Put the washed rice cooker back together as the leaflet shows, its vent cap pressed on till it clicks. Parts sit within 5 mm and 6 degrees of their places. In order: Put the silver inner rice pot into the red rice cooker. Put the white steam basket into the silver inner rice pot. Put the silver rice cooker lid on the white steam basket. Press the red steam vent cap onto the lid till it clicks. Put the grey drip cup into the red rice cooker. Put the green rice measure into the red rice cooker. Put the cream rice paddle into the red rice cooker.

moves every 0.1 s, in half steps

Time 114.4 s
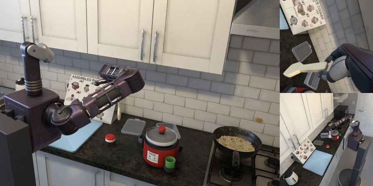C523 R483649595539592505503494600010t514523605i513554606m506538552r491536547l481535542e499598514

R604474470498506499500t501516495i502484495
R601474471500506500500t502518494i503482493
R601474471500508500500t502520494i504480493
R604472470500508500500t502522493i504478492e517510449
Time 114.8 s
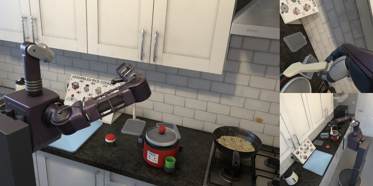C523 R506644588538592502508494600010t514523605i514554606m506538552r491536547l481535542e506601501

R601474471500508500500t502523492i504477491e513508453
R604478470500508500500e513514460
R604482470500508500500e511516468
R604486470500508500500e508514475
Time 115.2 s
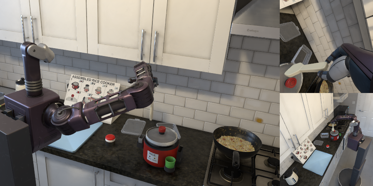C523 R528639582538593500513494599010t514524605i512554606m506538552r491536547l481535542e508604493

R606494471500508500500e507516483
R604500470500508500500e508520492
R603508472500510500500e508522501
R602520474500510500500e507524509
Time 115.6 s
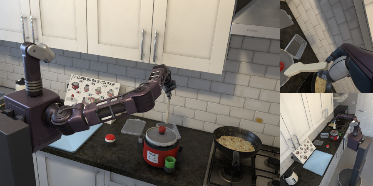C523 R551641576536593498519495598010t514524605i513554606m506538552r491536547l481535542e510608491

R598538474500510500500e506528516
R590552477500512500500
R574572484500512500500
R554586490501510498500
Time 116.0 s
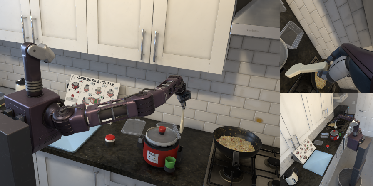C523 R570654571535594495527495596010t514524605i513554606m506538552r491536547l481535542e511615496

R534596497501510498500
R515592500500508500500
R504578502500506500500
R497560503t500520494i503480493e501522509
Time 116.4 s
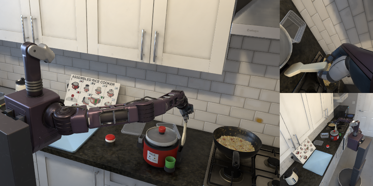C523 R574672571535594493532495595010t514524605i513554606m506538552r491536547l481535542e512624499

R495532502t499513496i502486495
Rt499511497i502488496
hold
hold
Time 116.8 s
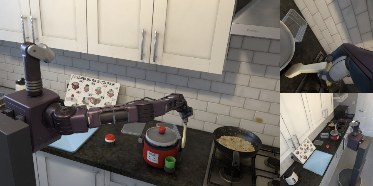C523 R574675571535594493532495595010t513523605i513554606m506538552r491536547l481535542e512625500

Rt501512497i502488497
hold
R494496500
R492494499500502500500
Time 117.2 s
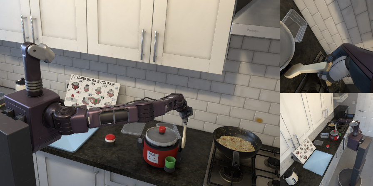C523 R573675571535594493532495595010t513523605i513554606m506538552r491536547l481535542e512625500

hold
hold
hold
R496500500
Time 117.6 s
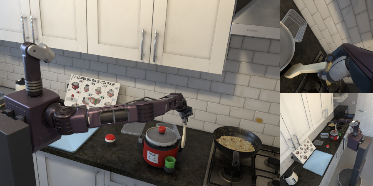C523 R573674571534594493533495594010t513523605i513554606m506538552r491536547l481535542e512625499

R496504500500498500500
R493504501501496503500
R493504501500496504500
R491504501500498504500
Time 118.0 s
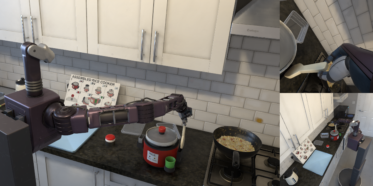C523 R573676572533594494531496595010t513523605i513554606m506538552r491536547l481535542e512626500

R491502501500498504500
R494502500
R494502500499498502500
R494502500
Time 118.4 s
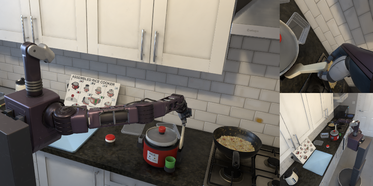C523 R572677572531595494530497595010t513523605i513554606m506538552r491536547l481535542e512627500

hold
hold
R496498498
hold
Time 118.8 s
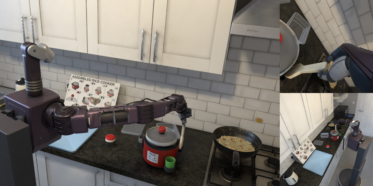C523 R572677572531595494530497595010t513523605i513554606m506538552r491536547l481535542e512627500

R496500498
R496502498
R496502498
R495504496
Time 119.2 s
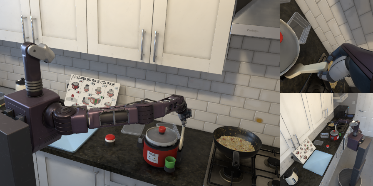C523 R572678572531595494530497595010t513523605i513554606m506538552r491536547l481535542e512627500

R494508498
R496516498
R497526501
R497538501
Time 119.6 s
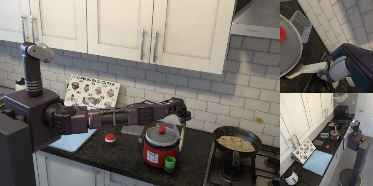C523 R572683572531595494530497595010t513523605i513554606m506538552r491536547l481535542e512629500

R497546501
R496550500
R496542500
R496532498498500499500
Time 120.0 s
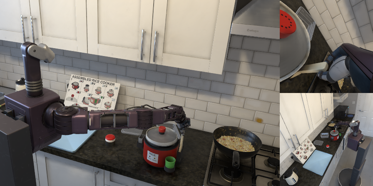C523 R572693572530595494530497595010t513523605i513554606m506538552r491536547l481535542e512635502

R496516498
hold
Rt502514496i502486495
Rt502516495i502484494
Rt502513497i502487496
Rt501504499i501496499
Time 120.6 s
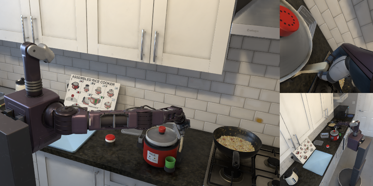C523 R572694572531595493530497595010t513523605i513554606m506538552r491536547l481535542e511636503

R496498500t500499500i500502500
Rt500497500i500504500
Rt500495500i500505500
Rt500491500i500509500m500499504r500498502l501498502
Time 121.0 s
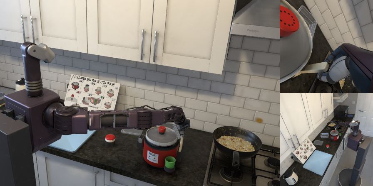C523 R572694572531595493530498595017t513519605i513559606m506538552r491536547l481535542e511636503

R496496498t500495500i500506500m500499505r500499503l501498504
Rt500498500i500503500m500500505r500498505l500499503
Rm499500505r500499503l500500505
R494486500t500499500i500501500m499500505r500500502
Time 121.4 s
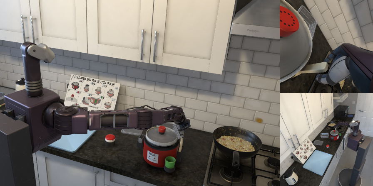C523 R572694572531595493530498595022t513515605i513563606m505537559r491534552l482533547e511636503

R492466499r500500502
R490444498t499490500i500510500m500500502e507464483
R490424498t500481500i500519500r500500502l501500501e503456484
R496412498e501458492
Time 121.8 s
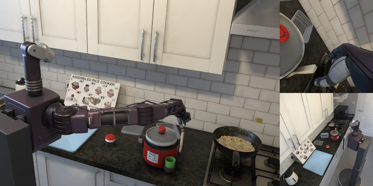C523 R571681572531595493530497595043t513502605i512578606m505537562r491534554l482533549e512629500

R507410494t500489499r500500502e498462499
R514420493
R516440492
R513462495
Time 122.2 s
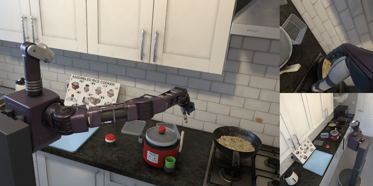C523 R575666570530595493530497595052t513496604i513583606m505537562r491534555l482533550e511623501

R503484497500500500500
R498496499
hold
hold
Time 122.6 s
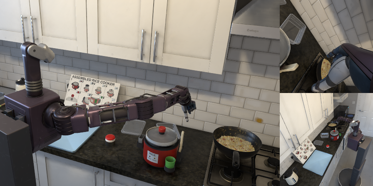C523 R575665570530595493530497595052t513495604i513583606m505537562r491534555l482533550e511623502

hold
hold
hold
hold
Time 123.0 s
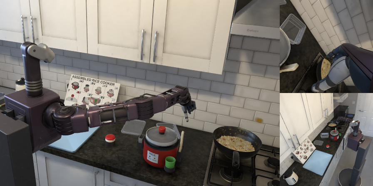C523 R575665570530595493530497595052t513495604i513583606m505537562r491534555l482533550e511623502

hold
hold
hold
hold
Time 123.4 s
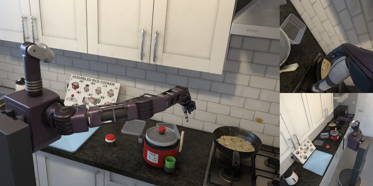C523 R575665570530595493530497595052t513495604i513583606m505537562r491534555l482533550e511623502

done
